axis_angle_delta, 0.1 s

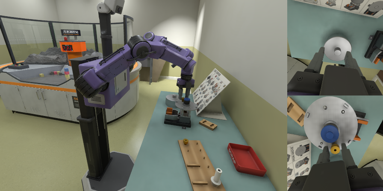R 524 66 152, 0 0 -100, -93 -38 0, 34. L 520 282 182, 0 0 -100, -1 -100 0, 56. Base. Camera 466 -782 507, -22 89 -40, 97 24 2

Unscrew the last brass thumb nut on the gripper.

right position: 0.1 -0.1 0.1; gripper: 0.0
left position: 0.1 0.0 0.0
base: 0.0 0.0 0.0
